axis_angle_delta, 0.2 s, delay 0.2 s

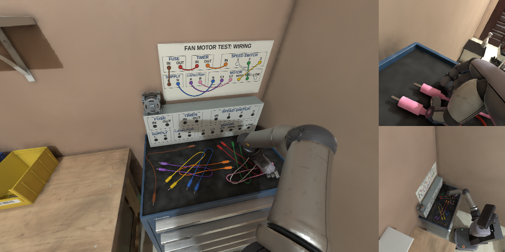R 263 -573 964, -15 -54 -83, -96 26 0, 12, tips 13 22 91, 14 57 92, 5 36 62, -9 33 56. Base. Head -32 37. Camera 124 -48 1530, 68 -41 -61, -52 -85 0

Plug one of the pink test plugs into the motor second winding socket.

position: 0.3 -0.4 -0.6; rotation: -0.76 -0.17 -0.63 0.5; gripper: 1.1; thumb: 0.2 0.0 -0.1; index: 0.0 0.0 -0.1; middle: 0.0 0.1 -0.1; ring: 0.0 0.0 0.0
base: 0.0 0.0 0.0
